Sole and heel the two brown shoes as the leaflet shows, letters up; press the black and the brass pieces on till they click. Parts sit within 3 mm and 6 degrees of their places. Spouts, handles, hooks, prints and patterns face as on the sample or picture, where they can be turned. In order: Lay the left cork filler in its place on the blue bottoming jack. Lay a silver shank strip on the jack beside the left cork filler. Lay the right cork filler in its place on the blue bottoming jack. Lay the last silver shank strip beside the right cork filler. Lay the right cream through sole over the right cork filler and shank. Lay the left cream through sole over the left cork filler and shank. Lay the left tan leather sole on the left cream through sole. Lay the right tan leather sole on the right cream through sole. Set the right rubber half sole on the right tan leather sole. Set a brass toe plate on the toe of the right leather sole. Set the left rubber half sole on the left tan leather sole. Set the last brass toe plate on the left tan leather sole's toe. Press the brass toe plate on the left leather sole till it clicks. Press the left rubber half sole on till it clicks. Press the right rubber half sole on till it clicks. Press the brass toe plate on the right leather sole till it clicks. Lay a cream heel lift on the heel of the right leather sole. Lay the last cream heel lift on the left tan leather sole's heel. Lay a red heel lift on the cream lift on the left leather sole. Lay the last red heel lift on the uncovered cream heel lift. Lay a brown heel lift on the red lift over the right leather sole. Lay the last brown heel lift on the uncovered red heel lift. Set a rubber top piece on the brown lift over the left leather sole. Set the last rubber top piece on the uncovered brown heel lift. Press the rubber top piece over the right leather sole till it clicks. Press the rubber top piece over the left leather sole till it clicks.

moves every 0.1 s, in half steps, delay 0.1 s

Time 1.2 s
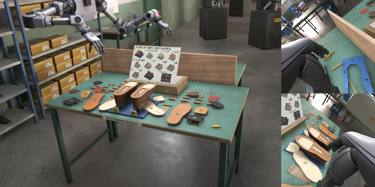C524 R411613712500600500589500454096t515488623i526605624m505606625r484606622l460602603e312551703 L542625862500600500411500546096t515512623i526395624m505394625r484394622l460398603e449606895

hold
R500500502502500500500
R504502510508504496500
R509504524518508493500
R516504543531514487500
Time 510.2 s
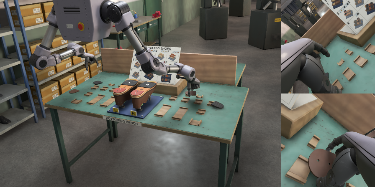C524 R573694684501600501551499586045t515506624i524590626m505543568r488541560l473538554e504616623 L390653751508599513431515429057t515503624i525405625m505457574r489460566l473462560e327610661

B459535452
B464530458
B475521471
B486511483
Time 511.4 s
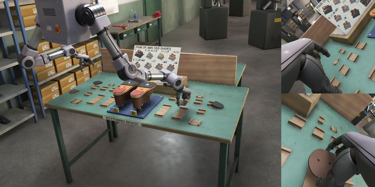C524 R553694653501600501563498578045t515506624i524590626m505543568r488541560l473538554e471616600 L383653747510599512421515440057t515503624i525405625m505457574r489460566l473462560e304609668

R448468500500470500500
R434458501500460500500
R420448502500452500500
R410442504500448502500
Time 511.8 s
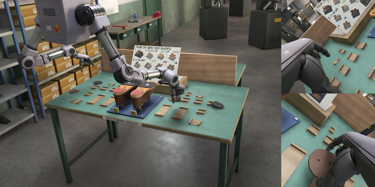C524 R539685653502600501538498592045t515506624i524590626m505543568r488541560l473538554e466615586 L383653747510599512421515440057t515503624i525405625m505457574r489460566l473462560e303609668

R404438504500444502500
R406438504500444502500
R404438504500442502500
R404442504500442502500
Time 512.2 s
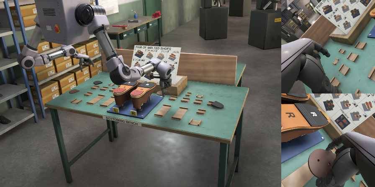C524 R521673654502600501503499600045t515506624i524590626m505543568r488541560l473538554e464612576 L382653747510599512421515440057t515503624i525405625m505457574r489460566l473462560e303609668

R398444506500440502500
R396452505500440502500
R396462503500438502500
R398474504498438502500
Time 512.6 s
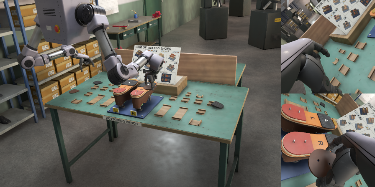C524 R499662655502600501460500592045t515506624i524590626m505543568r488541560l473538554e462609569 L383653747510599512421515440057t515503624i525405625m505457574r489460566l473462560e303609668

R408490506498444502500
R422508507500454502500
R452526502500472502500
R482534499
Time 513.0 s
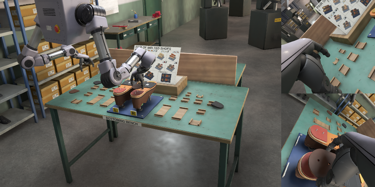C524 R481661656501600502429500571045t515506624i524590626m505543568r488541560l473538554e451616576 L382653747510599512421515440057t515503624i525405625m505457574r489460566l473462560e304609668

R498522500
R500508502
hold
R500500500500498500500
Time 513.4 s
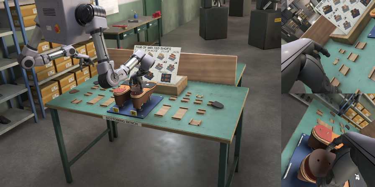C524 R480665656501600501428500570045t515506624i524590626m505543568r488541560l473538554e447618580 L383653747510599512421515440057t515503624i525405625m505457574r489460566l473462560e303609668

hold
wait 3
R502500500
R504500500
hold
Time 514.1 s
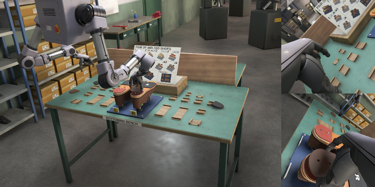C524 R480666656501600501428500569045t515506624i524590626m505543568r488541560l473538554e448619580 L382653747510599512421515440057t515503624i525405625m505457574r489460566l473462560e303609668

hold
hold
R498504502
R498508502
R498510502500502500500
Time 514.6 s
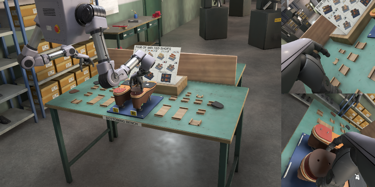C524 R480666656501600501428500569045t515506624i524590626m505543568r488541560l473538554e447619580 L383653747510599512421515440057t515503624i525405625m505457574r489460566l473462560e303609668

R498510500
R498510500
R500506500
R502502500
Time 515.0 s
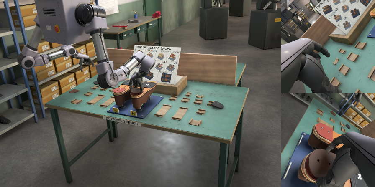C524 R479668656501600501428500570045t515506624i524590626m505543568r488541560l473538554e446619581 L382653747510599512421515440057t515503624i525405625m505457574r489460566l473462560e303609668

hold
hold
R500500502
hold
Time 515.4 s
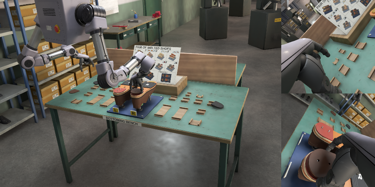C524 R480668656501600501428500570045t515506624i524590626m505543568r488541560l473538554e446619581 L382653747510599512421515440057t515503624i525405625m505457574r489460566l473462560e303609668

R498502502
hold
R498500500
R498500498
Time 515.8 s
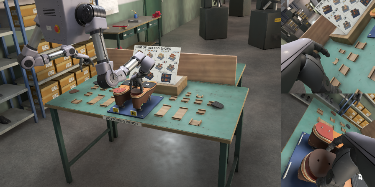C524 R479669656501600501428500570045t515506624i524590626m505543568r488541560l473538554e445620582 L382653747510599512421515440057t515503624i525405625m505457574r489460566l473462560e303609668

hold
R500500498
R502500498
R504500498
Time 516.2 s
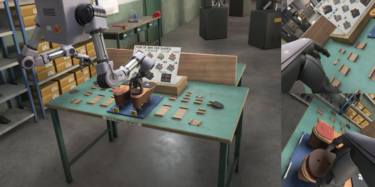C524 R479669656501600501428500570045t515506624i524590626m505543568r488541560l473538554e445619581 L382653747510599512421515440057t515503624i525405625m505457574r489460566l473462560e303609668

hold
R500502502
hold
hold
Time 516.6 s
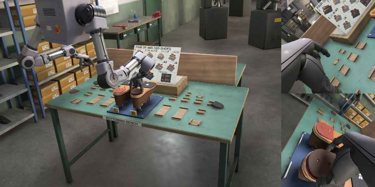C524 R480669656501600501428500570045t515506624i524590625m505543568r488541560l473538554e446619581 L382653747510599512421515440057t515503624i525405625m505457574r489460566l473462560e303609668

hold
R500502500
Rt500503500i499496500
Rt500501500i500499500
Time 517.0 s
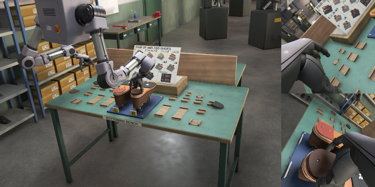C524 R480669656501600501428500570046t515506624i524590625m505543568r488541560l473538554e446619582 L382653747510599512421515440057t515503624i525405625m505457574r489460566l473462560e303609668

Rt500499500i500501500
hold
Rt500499500i500501500
Rt500499500i500501500
Rt500497500i500503500
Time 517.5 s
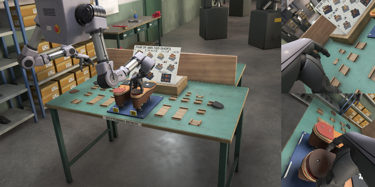C524 R480669656501600501428500570047t515505624i525591625m505543568r488541560l473538554e446619582 L382653747510599512421515440057t515503624i525405625m505457574r489460566l473462560e303609668

Rt500494500i500504500m500500502r500500502l500500502
Ri500502500m500500504r500499504l500499503
Rm500500505r500499505l500499504
Rm500500504
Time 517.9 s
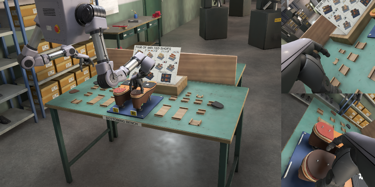C524 R480669656501600501428500570054t515499624i525595625m505543570r489541563l473538557e446619582 L382653747510599512421515440057t515503624i525405625m505457574r489460566l473462560e303609668

R500490502r500500502l500500502
R500476502r500500501
R506462506m500500501
R512454509
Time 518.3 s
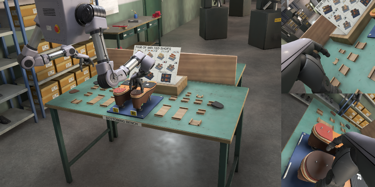C524 R480667656501600501428500570055t515499624i525594625m505543573r489540565l473537559e446619581 L382653747510599512421515440057t515503624i525405625m505457574r489460566l473462560e303609668

R514454511
R510464510
R504478506
hold
